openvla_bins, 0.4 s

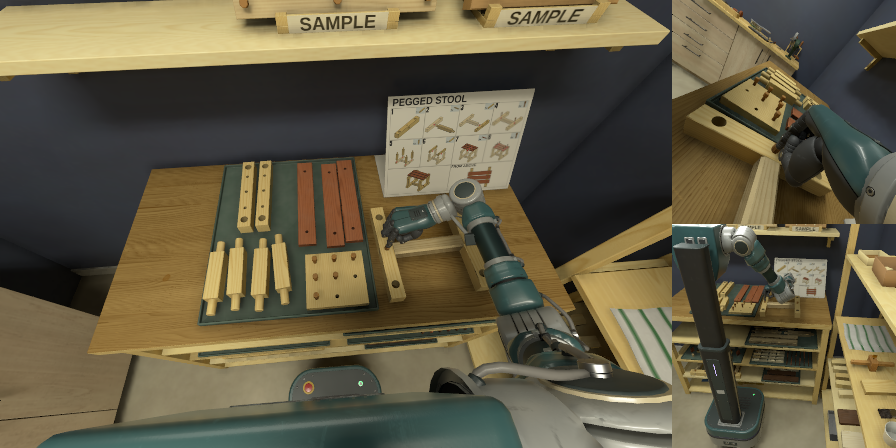R 149 54 741, -33 58 74, -93 -9 -35, 0, tips 21 44 81, 17 50 125, 6 44 74, -10 41 67, -22 39 60. Base. Head -4 59. Camera 1585, 0 -52 -86

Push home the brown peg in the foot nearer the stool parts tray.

127 116 112 127 129 129 0 128 128 128 128 127 127 128 128 128 128 128 128 128 128 128 128 128 128 128 128
